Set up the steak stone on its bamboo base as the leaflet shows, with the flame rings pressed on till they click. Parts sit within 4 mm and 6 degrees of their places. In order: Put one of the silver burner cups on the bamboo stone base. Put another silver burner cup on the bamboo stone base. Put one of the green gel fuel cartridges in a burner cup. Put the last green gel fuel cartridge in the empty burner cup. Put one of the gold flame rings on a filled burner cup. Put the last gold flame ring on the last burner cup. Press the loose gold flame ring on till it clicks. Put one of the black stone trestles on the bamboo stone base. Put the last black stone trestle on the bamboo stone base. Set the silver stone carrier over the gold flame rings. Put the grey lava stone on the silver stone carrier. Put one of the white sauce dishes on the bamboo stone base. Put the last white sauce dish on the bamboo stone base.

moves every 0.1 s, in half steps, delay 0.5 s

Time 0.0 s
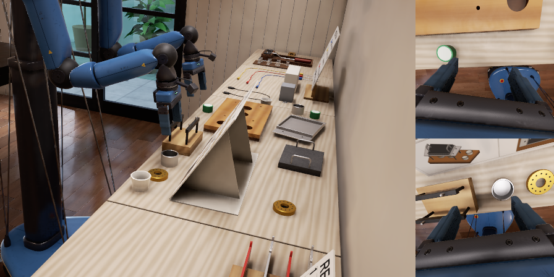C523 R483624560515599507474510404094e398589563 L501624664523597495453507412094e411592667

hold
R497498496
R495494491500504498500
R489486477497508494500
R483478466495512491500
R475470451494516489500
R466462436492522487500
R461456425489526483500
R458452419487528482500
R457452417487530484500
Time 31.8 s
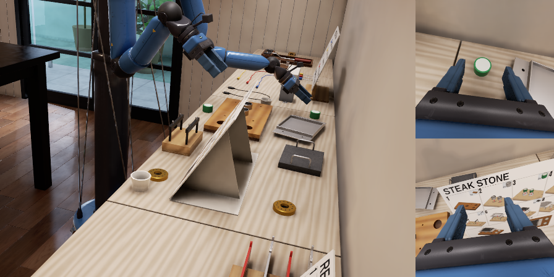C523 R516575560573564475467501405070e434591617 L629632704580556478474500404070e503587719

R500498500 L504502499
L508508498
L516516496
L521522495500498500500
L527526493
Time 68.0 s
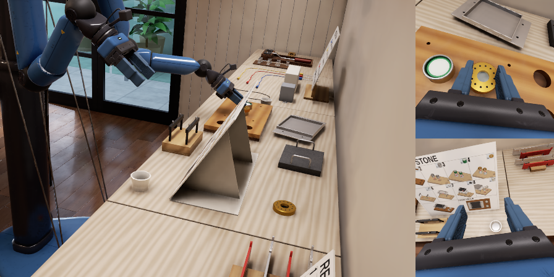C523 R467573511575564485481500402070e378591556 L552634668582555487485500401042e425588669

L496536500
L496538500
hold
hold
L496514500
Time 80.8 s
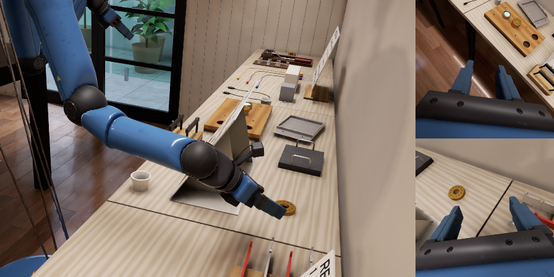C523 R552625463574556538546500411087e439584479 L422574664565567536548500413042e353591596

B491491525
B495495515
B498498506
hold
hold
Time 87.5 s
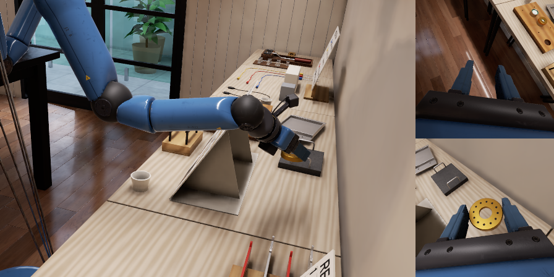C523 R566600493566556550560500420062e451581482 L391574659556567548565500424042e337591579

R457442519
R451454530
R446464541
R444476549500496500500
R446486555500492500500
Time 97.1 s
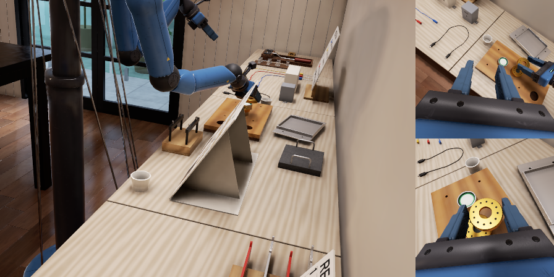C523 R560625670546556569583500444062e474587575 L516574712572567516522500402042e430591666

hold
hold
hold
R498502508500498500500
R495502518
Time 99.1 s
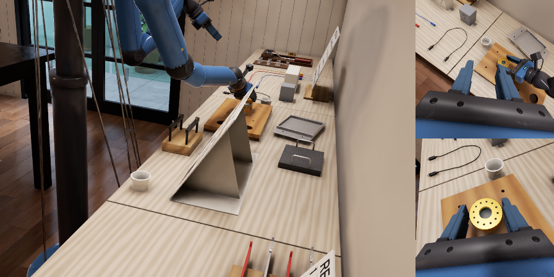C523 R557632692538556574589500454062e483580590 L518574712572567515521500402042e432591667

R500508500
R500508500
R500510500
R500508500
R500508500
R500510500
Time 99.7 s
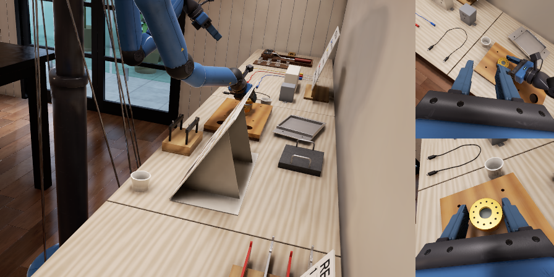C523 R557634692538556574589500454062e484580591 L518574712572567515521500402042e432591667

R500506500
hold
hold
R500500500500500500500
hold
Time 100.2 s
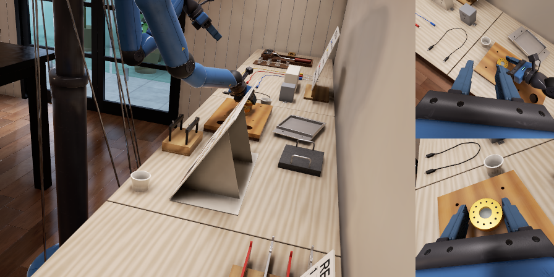C523 R557636692538555574589500454062e484579592 L518574712572567515521500402042e432591667

hold
hold
hold
hold
hold
hold
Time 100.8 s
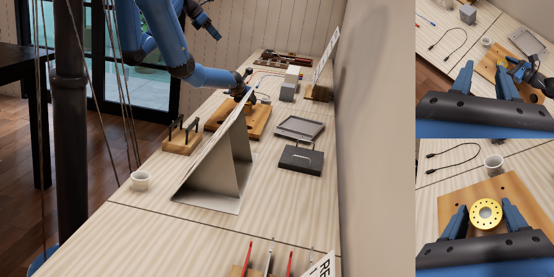C523 R557636692538555574589500454062e484579591 L518574712572567515521500402042e432591667

R500500500500500500510
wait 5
R500498500
R500494500
R499492497
R499492497499500502500
R498492499
R500488500
R500488500
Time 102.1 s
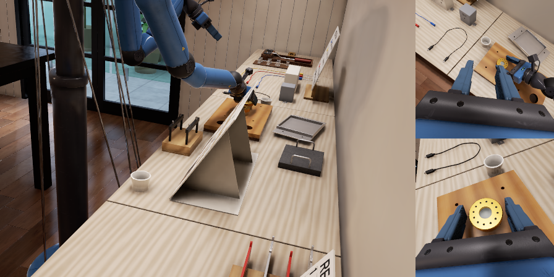C523 R557636692538555574589500454072e484579591 L518574712572567515521500402042e432591667

R498492499
R498496499
hold
hold
R500500500500500500470
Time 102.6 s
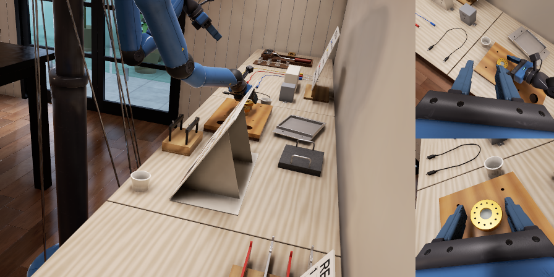C523 R557633692538556574589500454072e484580590 L518574712572567515521500402042e432591667

hold
hold
R500498500
hold
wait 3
R500502500
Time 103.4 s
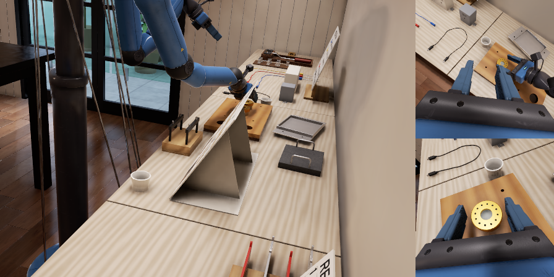C523 R557633692538556574589500454059e483580590 L518574712572567515521500402042e432591667

R500506500
R500510500
R500510500
R498512499
R499518497
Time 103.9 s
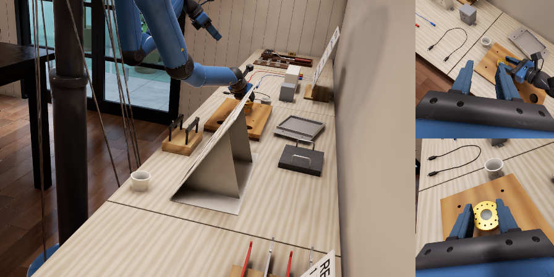C523 R557633692538556574589500454042e483580590 L518574712572567515521500402042e432591667

R499522497
R497526496
R495532497
R495536497
R495536497
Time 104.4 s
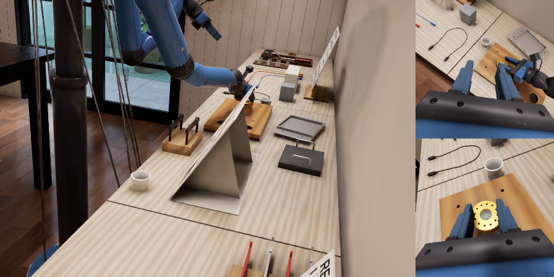C523 R557634692538554575589500454042e484579591 L518574711572567516521500402042e432591667

hold
hold
R496514498 L505506498500502500500
R497490496 L506512489500506500500
R504470493 L505518473500512500500
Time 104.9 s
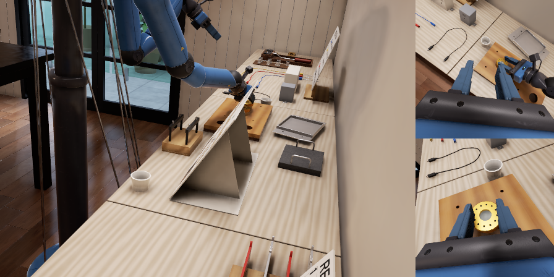C523 R557634692539553575589500454042e484579591 L517573711573567516521500402042e432591667

R510452485497502501500 L500522457500518500500
R515446467497504501500 L495526441500526500500
R522440450497504501500 L493532428501532498492
R526438437496504503500 L495536420499534497500
R528438429496506503500 L497538419498536499500
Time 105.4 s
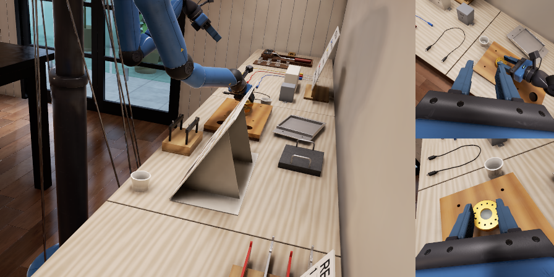C523 R558630691538556574589500454042e483581590 L519577707573567511515500401042e430592665

R528440422496508503500 L497536419498538499500
R526442416496508503500 L496534421499538497500
R521446414497508501500 L493530424499538497500
R515448411497510501500 L491526423500540500500
R511450406496510503500 L488524424500540500500
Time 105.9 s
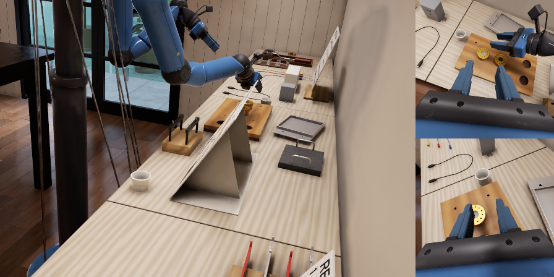C523 R563615677540558571587500450042e481584582 L517585689574566490487500401034e420592657

R509454405496510503500 L490524425498538499500
R506456406496512503500 L489524426498538499500
R503458404496512503500 L490522429498538499500
R501460403497514501500 L490520429498538499500
R498462402499516502500 L488520428500538500500
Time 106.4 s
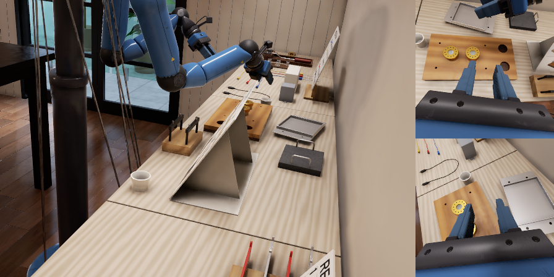C523 R569599650545561565582500442042e478587573 L515594666565565462449500414034e414591655

R494464400498516504500 L485520429500538500500
R492466399496516503500 L486518432498538499500
R492470399497518501500 L486518432500538500500
R491472398499520502500 L486518432500538500500
R488472399499520502500 L486520432499538502500
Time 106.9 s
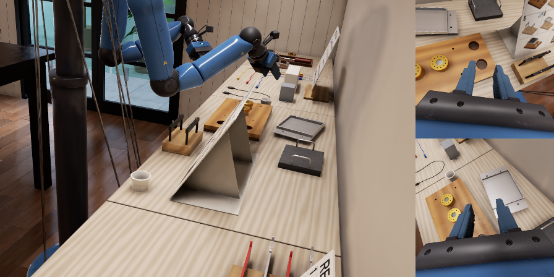C523 R569588623552564557573500432042e474589565 L513600646548565441422500437034e414591656

R486474398499522502500 L484520433499538502500
R485476395499524502500 L484518433498538499500
R484480397497526501500 L484520433500538500500
R486482402497524501500 L484520431500538500500
R488486412499522502500 L484520431500536500500
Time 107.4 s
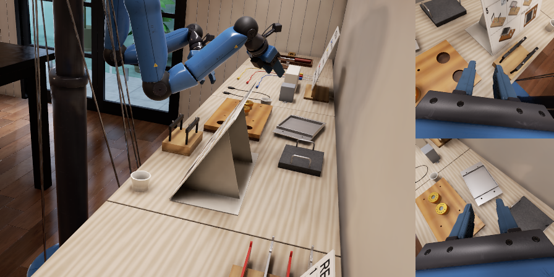C523 R566580598560565547562500421042e469590559 L509605628526565428406500466034e419592659

R491492427499520502500 L484522435500534500500
R492494442499514502500 L484522440500532500500
R495496461499510502500 L488518451500528500500
R498498478 L489516460500522500500
R498500490 L492514473500514500500
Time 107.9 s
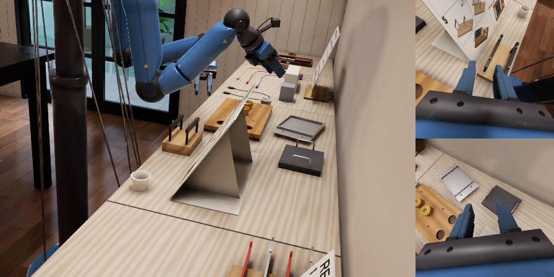C523 R562575571568566532543500410042e465591556 L505611609499565424400500501034e428592660

R499498497500502500500 L496512486500508500500
R500498500 L498506495
hold
R500500500
hold
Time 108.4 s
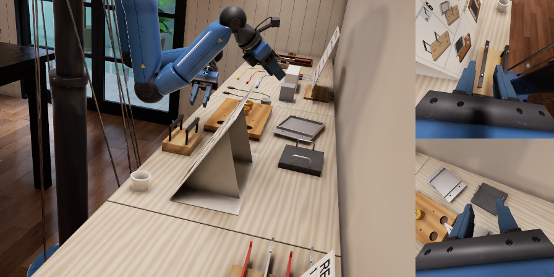C523 R561574562569567527536501407042e465591555 L502616596481565426403500524034e436591657

hold
hold
hold
L499500502
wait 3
L500504496
L498510490
L495518484498500499500
L493526478
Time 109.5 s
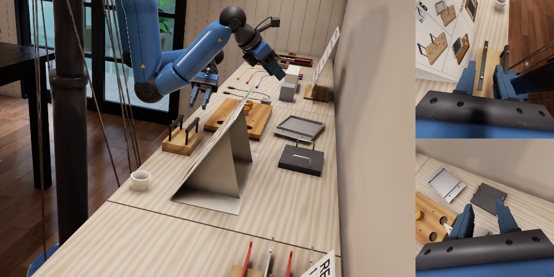C523 R561574562569567526535501406042e465591555 L501617596480565426403500526034e436591657

L491530475
L492532473
L492530476
L494526481
L497522485
L498518487
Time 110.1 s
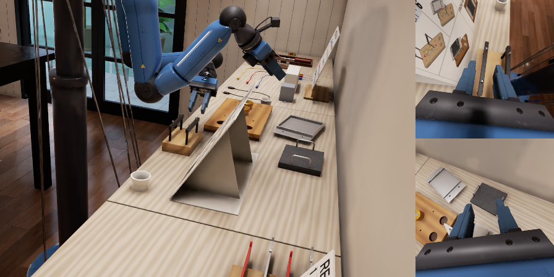C523 R561574562569567526535501406042e465591555 L501622592480564426403500526034e435591657

L497510492
L497506496
hold
hold
L500498500499500502466
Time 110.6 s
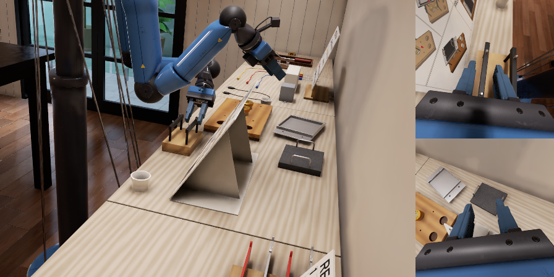C523 R561574562569567526535501406042e465591555 L499629586480564426403500526034e435591656

hold
hold
L500500500
hold
hold
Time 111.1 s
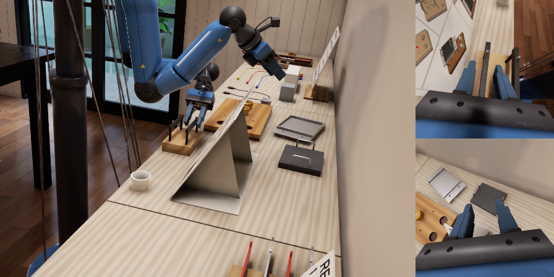C523 R561574562569567526535501406042e465591555 L499630585480564426403500526034e435591656

hold
hold
L500492500
L500482500
L500466500
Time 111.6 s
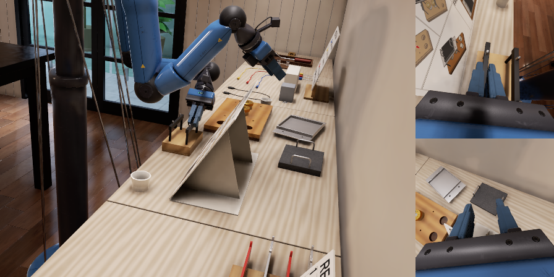C523 R561574562569567526535501406042e465591555 L499630585480564426403500526009e435591656

L500458500
L501460503
L503466508500496500500
L508474520498490499500
L512480533498484499500
L516484547500476500500
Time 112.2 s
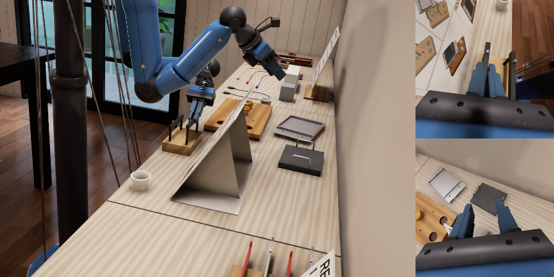C523 R561574562569567526535501406042e465591555 L499623585480564426403500526009e435591656

L522484557500470500500
L526486561500466500500
L529490565500464500500
L532492564500462500500
L534492563500462500500
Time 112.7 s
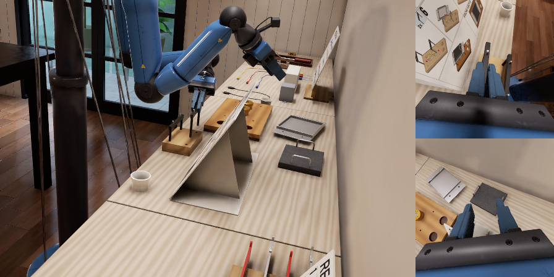C523 R561574562569567526535501406042e465591555 L501617592490564424401500514009e431592658

L537494563500462500500
L538496561500462500500
L540496557500464500500
L540496557501462498500
L541498555501462498500
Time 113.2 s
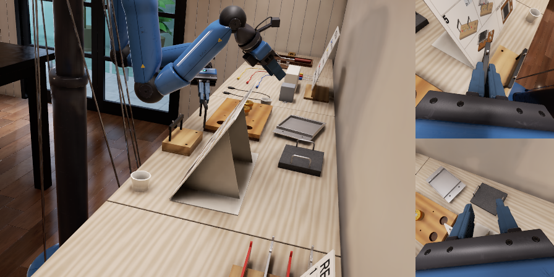C523 R561574562569567526535501406042e465591555 L510615610516564425402500479009e422592660

L544500555500462500500
L546500554500462500500
L547502552500462500500
L551504549500462500500
L552506548500462500500
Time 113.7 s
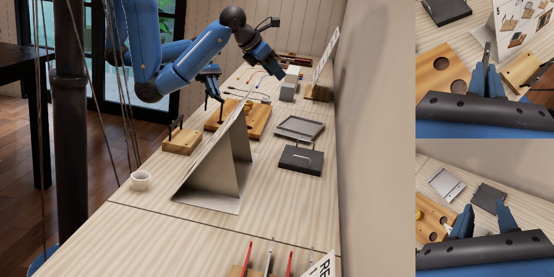C523 R561574562569567526535501406042e465591555 L520614626541564435415500447009e418592660

L550508547503462499500
L549510544503464499500
L547512540500466500500
L542512536500468500500
L534516529500472500500
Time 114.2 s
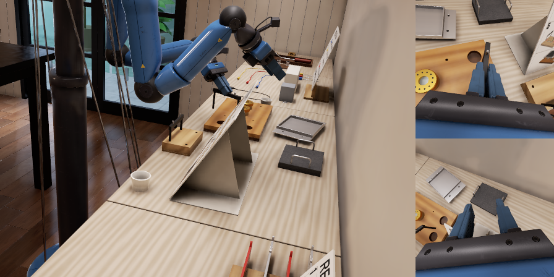C523 R561574562569567526535501406042e465591555 L535615642563564456443500418009e420592660

L526516523500480500500
L516514513500488500500
L506512505501492498500
L501508503
L498502499500500500500
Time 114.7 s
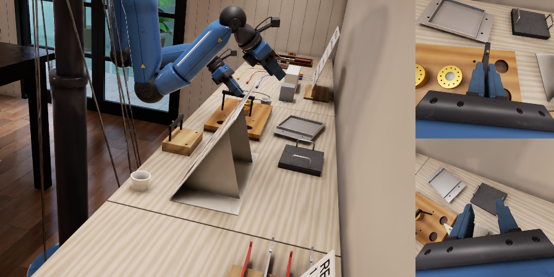C523 R561574562569567526535501406042e465591555 L546619651572564475467500406009e424592660

hold
L500498500
hold
L500502500
L500506500
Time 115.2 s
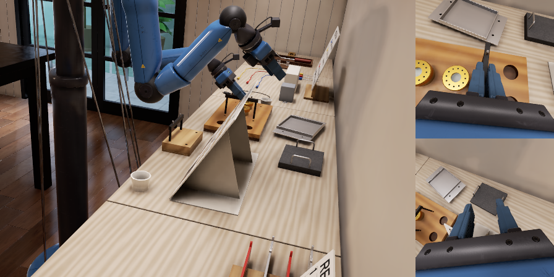C523 R561574562569567526535501406042e465591555 L548622653574564480473500404009e425592660

L498508499
L498508499
L498508499
L500508500
L500508500
L500510500
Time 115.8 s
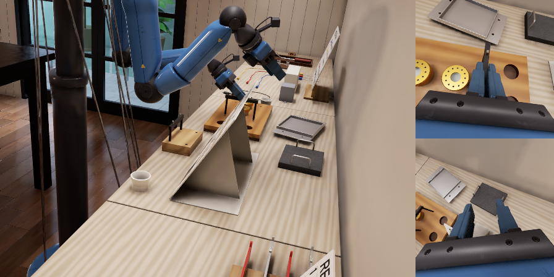C523 R561574562569567526535501406042e465591555 L548623653574564480473500404009e425592660

L498508499
L498508499
L498508499
L498510499
L500508500
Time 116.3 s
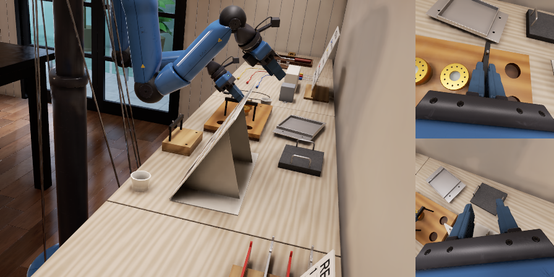C523 R561574562569567526535501406042e465591555 L548626653574564480473500404009e425592660

L500508500
L500508500
L498508499
L498504499
hold
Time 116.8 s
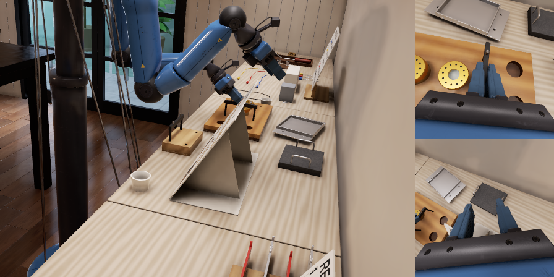C523 R561574562569567526535501406042e465591555 L548629653574564480473501404009e425592660

hold
L500502500
L500500500499500502515
hold
L498500499500500500500
hold
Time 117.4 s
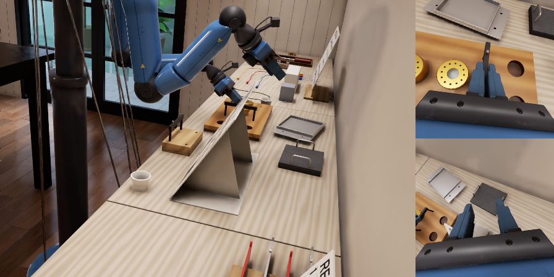C523 R561574562569567526535501406042e465591555 L548630653574564480473501404009e425592660

L500500500
hold
hold
hold
hold
L500492500
